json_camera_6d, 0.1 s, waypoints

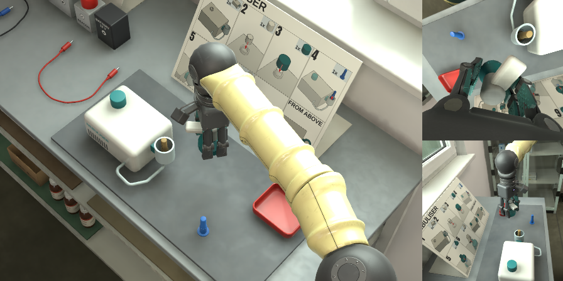R 0 -3 1462, -2 57 82, -23 -80 56, 52. Camera 1366, 1 -57 -82
{"arm": {"position": [0.000, -0.003, 1.462], "rotation": [-0.974, 0.176, -0.142, -0.225, -0.800, 0.556], "gripper": 0.052}}

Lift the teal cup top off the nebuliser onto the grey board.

{"arm": {"position": [0.009, 0.011, 1.477], "rotation": [-1.000, -0.015, -0.003, 0.011, -0.819, 0.574], "gripper": 0.042}}
